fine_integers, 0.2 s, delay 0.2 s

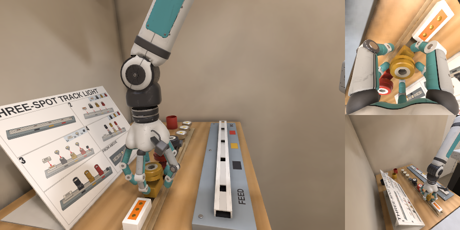R 564 155 57, 1 0 -100, 99 -10 1, 67, tips 0 -43 147, 40 -13 146, 25 34 147, -24 31 144, -40 -13 146. Base. Camera 314 497 318, 45 -86 -25, -89 -45 -8
56405,15545,5703,23197,20989,114,6679,0,-4315,14667,4015,-1324,14624,2516,3419,14653,-2358,3055,14375,-4015,-1327,14623,0,0,0

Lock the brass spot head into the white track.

56474,15398,5594,23303,21084,-33,7515,0,-4379,14679,4043,-1314,14630,2534,3429,14660,-2817,4112,14880,-4042,-1317,14630,-1,4,0
